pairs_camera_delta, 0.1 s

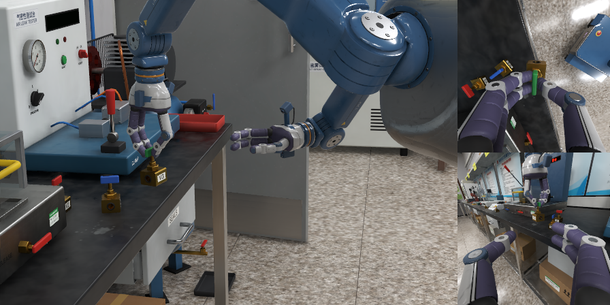R 39 -16 1707, -83 16 -53, -55 -22 80, 58, tips 0 -38 146, 12 37 147, -12 37 147. L -163 -7 1594, -2 95 32, 86 18 -48, 1, tips 0 11 145, 12 -8 146, -12 -7 146. Camera 561, -2 -96 -27

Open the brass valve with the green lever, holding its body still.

R: position x=+0 y=-1 z=+0 rotation rx=+0.1 ry=+0.0 rz=+0.1 grip=-1 thumb thumb_x=+0 thumb_y=+0 thumb_z=+0 index index_x=+0 index_y=+0 index_z=+0 middle middle_x=+0 middle_y=+0 middle_z=+0 | L: position x=+47 y=-20 z=+20 rotation rx=+1.7 ry=+8.2 rz=+0.7 grip=-1 thumb thumb_x=+0 thumb_y=-30 thumb_z=-19 index index_x=+0 index_y=+25 index_z=-14 middle middle_x=+0 middle_y=+25 middle_z=-14
